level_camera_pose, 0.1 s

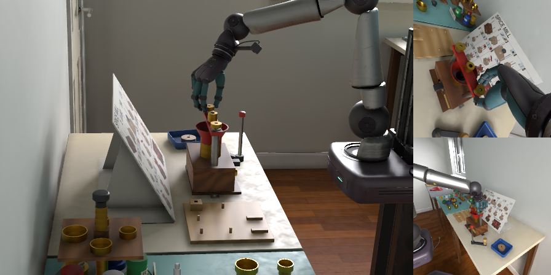R 32 600 1846, 0 100 0, -70 0 -71, 37, tips 15 21 125, 24 72 126, 7 73 125, -10 41 66, -21 39 60. Base. Camera 801, 1 35 94, 100 -4 0
R508650712500600500430500429037t500500500i500500500m500500500r500500500l500500500 B500500500

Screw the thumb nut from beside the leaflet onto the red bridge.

R507650707500600500430500429037l500500499
